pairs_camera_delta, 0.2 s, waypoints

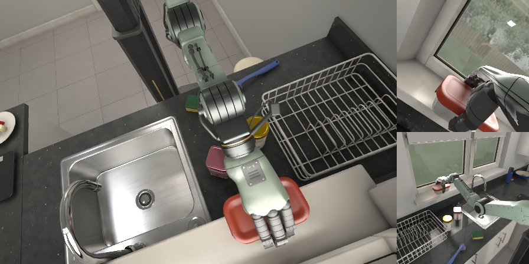R 156 170 485, 27 66 70, 26 65 -71, 88, tips 20 3 149, 27 110 150, 5 109 150, -16 111 145. Camera 813, -17 -40 -90

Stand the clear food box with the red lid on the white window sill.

position x=+4 y=+19 z=-7 rotation rx=-0.4 ry=+0.2 rz=+0.2 grip=-15 thumb thumb_x=+0 thumb_y=+22 thumb_z=+0 index index_x=+0 index_y=-11 index_z=+1 middle middle_x=+0 middle_y=-5 middle_z=+0 ring ring_x=+0 ring_y=-4 ring_z=+0
